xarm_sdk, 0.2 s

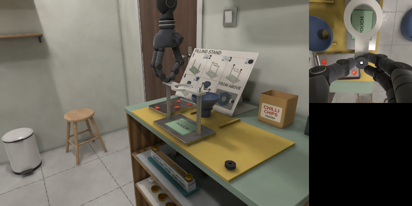R 911 -154 207, 0 1 -100, -91 41 0, 17, tips 0 -21 176, 15 19 178, -15 19 178. Base. Camera 232 -606 386, 74 58 -34, 60 -80 -5
arm.set_servo_cartesian([910.6, -153.6, 207.1, 180.0, 0.6, -113.9])
arm.set_gripper_position(96)
arm.move_thumb(0.0, -21.0, 176.0)
arm.move_index(15.2, 18.9, 177.7)
arm.move_middle(-15.2, 18.7, 177.8)
base.move(0.0, 0.0, 0.0)

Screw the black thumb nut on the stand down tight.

arm.set_servo_cartesian([910.0, -153.5, 207.3, 180.0, 0.6, -138.9])
arm.set_gripper_position(15)
arm.move_thumb(0.0, -13.5, 173.5)
arm.move_index(15.2, 12.9, 175.6)
arm.move_middle(-15.2, 13.6, 175.9)
base.move(0.0, 0.1, 0.0)
